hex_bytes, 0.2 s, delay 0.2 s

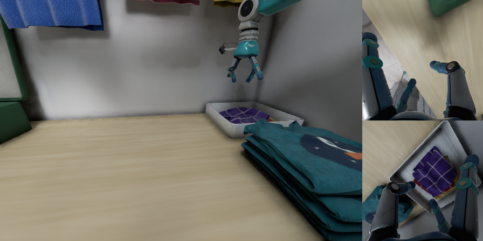R 234 39 527, 0 100 0, 98 0 19, 43, tips 0 -28 124, 93 0 111, 0 29 123, -96 0 108. L -460 64 96, 0 100 0, -48 0 88, 44, tips 0 29 123, 96 0 108, 0 -29 123, -93 0 111. Base. Head -25 22. Camera 1034, 0 37 93, 100 0 0

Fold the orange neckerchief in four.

7736B07DC7FB800707A868008008008008008008008008008008008009DD84A80E80A802702A6B800800800800800800800800800800800800800800800800800
